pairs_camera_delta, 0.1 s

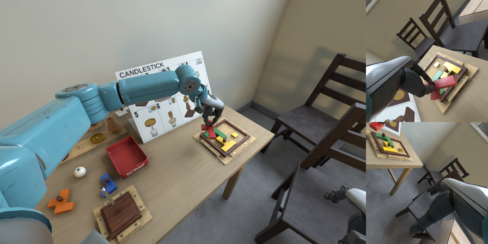R 340 221 343, 0 74 67, 45 -60 66, 96, tips 15 -12 123, 21 106 124, 4 106 125. L 110 2 608, -1 75 67, -90 28 -32, 2, tips 15 -33 124, 17 -56 126, 7 -45 63. Base. Head 30 42. Camera 516, 0 -74 -67

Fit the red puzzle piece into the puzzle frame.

R: position x=+0 y=+0 z=+0 rotation rx=+0.0 ry=-0.1 rz=+0.0 | L: position x=+50 y=-14 z=+17 rotation rx=+0.5 ry=-12.8 rz=-12.3 grip=-2 thumb thumb_x=+1 thumb_y=-11 thumb_z=-4 index index_x=+1 index_y=+10 index_z=-4 middle middle_x=+0 middle_y=+0 middle_z=+0
